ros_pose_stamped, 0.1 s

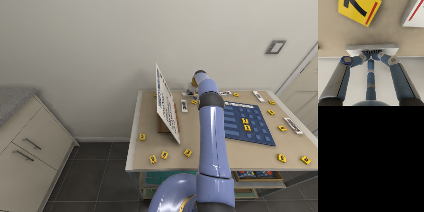R 814 -84 38, 50 0 -86, 43 87 25, 7, tips 0 -11 146, 10 6 146, -10 6 146. Base. Camera 21 152 681, 70 1 -71, 1 -100 0
pose: {position: {x: 0.8142, y: -0.0842, z: 0.0381}, orientation: {x: 0.249, y: 0.933, z: 0.066, w: 0.251}}
gripper: {position: 0.0069}
thumb: {thumb_x: 0.0000, thumb_y: -0.0109, thumb_z: 0.1458}
index: {index_x: 0.0098, index_y: 0.0060, index_z: 0.1463}
middle: {middle_x: -0.0104, middle_y: 0.0059, middle_z: 0.1463}
base: {forward: 0.0000, left: 0.0000, turn_left: 0.000}

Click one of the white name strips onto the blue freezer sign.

pose: {position: {x: 0.8072, y: -0.0793, z: 0.0357}, orientation: {x: 0.250, y: 0.933, z: 0.067, w: 0.250}}
gripper: {position: 0.0079}
thumb: {thumb_x: 0.0000, thumb_y: -0.0123, thumb_z: 0.1466}
index: {index_x: 0.0099, index_y: 0.0064, index_z: 0.1463}
middle: {middle_x: -0.0105, middle_y: 0.0060, middle_z: 0.1461}
